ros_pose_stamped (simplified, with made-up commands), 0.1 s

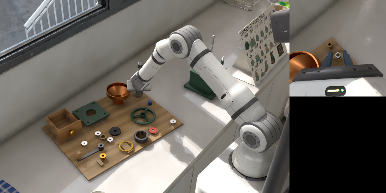R 752 -128 51, 50 -45 -74, -67 -74 0, 33. Base. Camera -281 953 1233, 52 -57 -64, -73 -69 2
pose: {position: {x: 0.7521, y: -0.1278, z: 0.0515}, orientation: {x: 0.870, y: -0.337, z: 0.336, w: 0.131}}
gripper: {position: 0.0334}
base: {forward: 0.0000, left: 0.0000, turn_left: 0.000}

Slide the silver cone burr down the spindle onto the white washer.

pose: {position: {x: 0.7522, y: -0.1279, z: 0.0510}, orientation: {x: 0.870, y: -0.338, z: 0.336, w: 0.129}}
base: {forward: -0.0002, left: 0.0000, turn_left: 0.000}
